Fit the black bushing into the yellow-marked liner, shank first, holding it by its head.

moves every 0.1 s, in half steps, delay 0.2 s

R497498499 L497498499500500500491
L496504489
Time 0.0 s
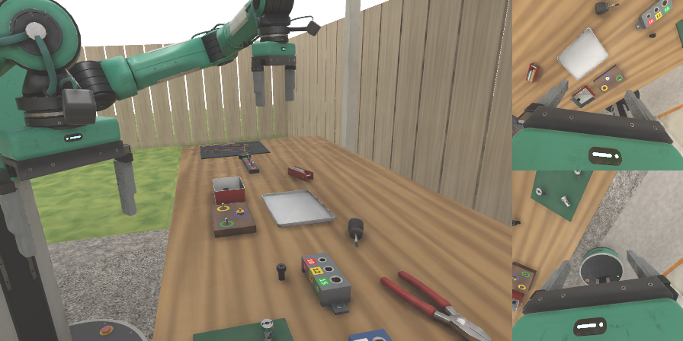C517 R445543337501600500439500420110e361499299 L510518441500600500439500421110e470479524

L495514473500500500484
L495528452
L494538431500500500491
L493548418
L494554411499500498491
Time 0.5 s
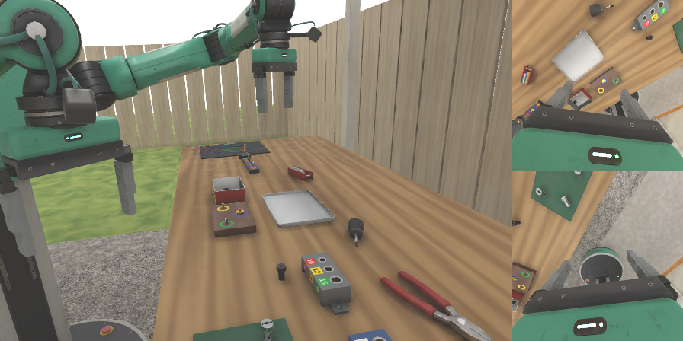C517 R445543337500600500439500420110e361499299 L509524432499600500439500421084e473479517

L494558408e524504419
L494558411499500498492e522508415
R496498500 L494562411e519514414
L494568415499500498491e516520414
L494570420
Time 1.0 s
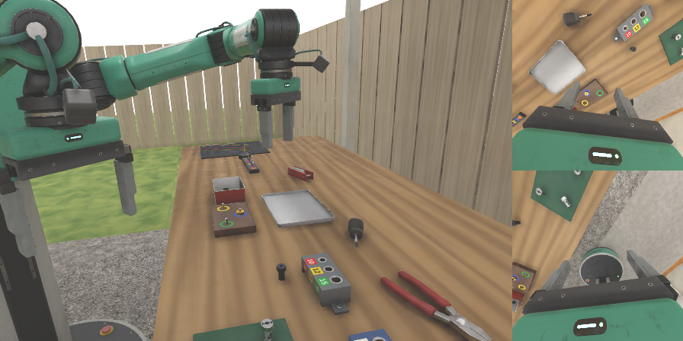C517 R445543337500600500440500420110e361499299 L508540408500600500439500421067e479481497

L494572422499500498491
L495576424
L496582430500500500491
L496580442
L496574454
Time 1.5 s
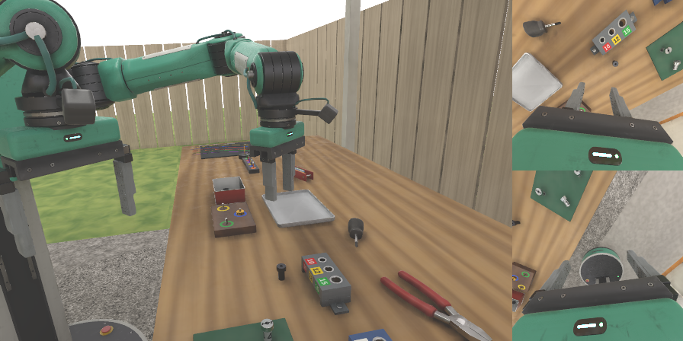C517 R445543337500600500439500420110e361500299 L508561387500600501439500421040e481490476

L496562470
L498548480
L498532489e497516476
L497518495
L499506498
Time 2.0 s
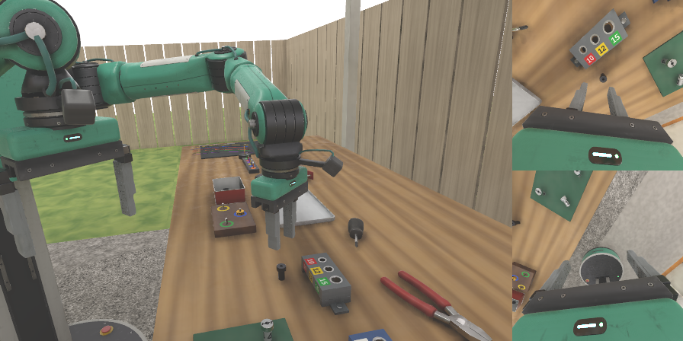C517 R445543337500600500439500420110e361499299 L507577379500600501439500421040e481498466

hold
hold
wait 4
L497496502
L495496503
hold
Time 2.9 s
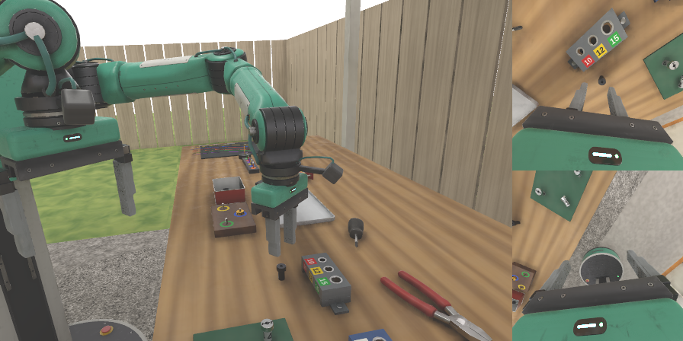C517 R445543337500600500439500420110e361499299 L507578379500600500439500421040e481498466

hold
L497500499499500498490
L496512493
L496526489
L494538490
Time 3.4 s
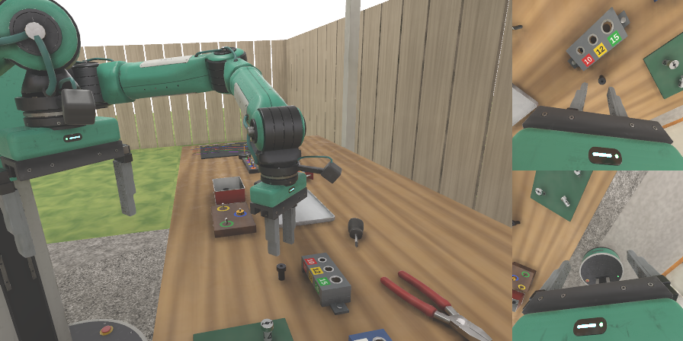C517 R445543337500600500439500420110e361499299 L507579379501600500439500421030e481498466

L496540493
L495530496
L497514499
L498504501
hold
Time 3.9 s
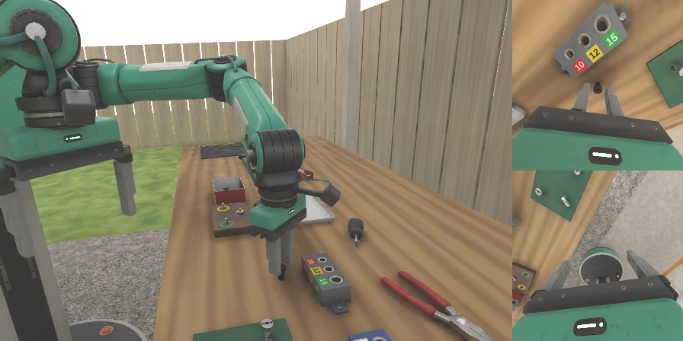C517 R445543337500600500439500420110e361499299 L506587377500600500439500421030e480503462

hold
L497498499500500500470
hold
hold
hold
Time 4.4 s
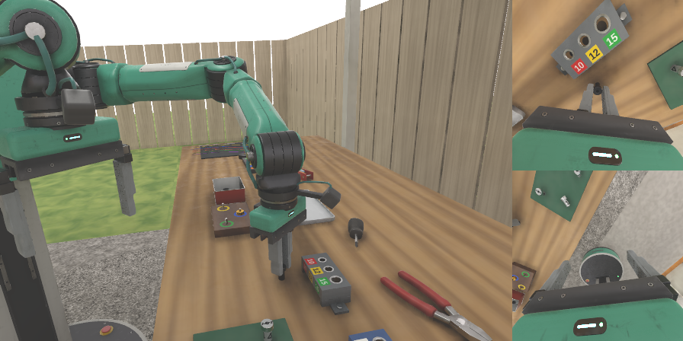C517 R445543337500600500439500420110e361499299 L506587376500600500439500421017e480503462

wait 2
L498484501
L498466501
L503446501
L511438498
L538444489
L564464483
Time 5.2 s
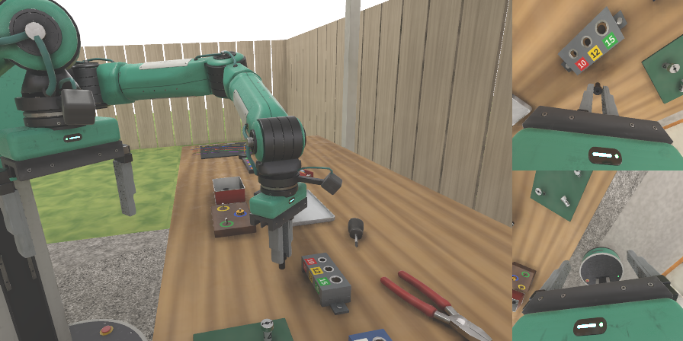C517 R445543337500600500439500420110e361499299 L508578376501600500439500421017e480499463

L572484481
L566498482
L550508487
L533512492
L515512498
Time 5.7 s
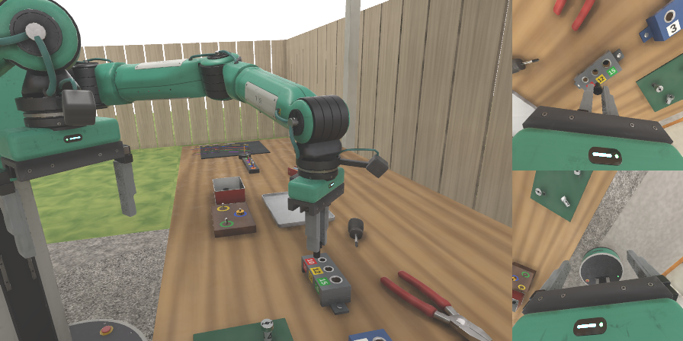C517 R445543337500600500439500420110e361499299 L524574371500600500439500421017e477502451

L504508500
hold
hold
hold
hold
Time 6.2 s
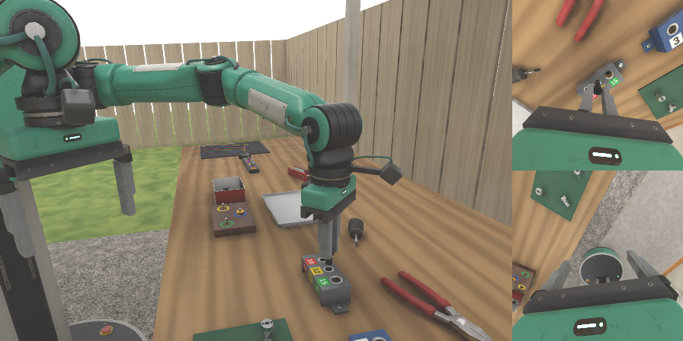C517 R445543337500600500439500420110e361499299 L527577371500600500439500421017e476504449

hold
L499500503
L498504504
L497506502
L497508502
L497508502
L497508502
L498506501
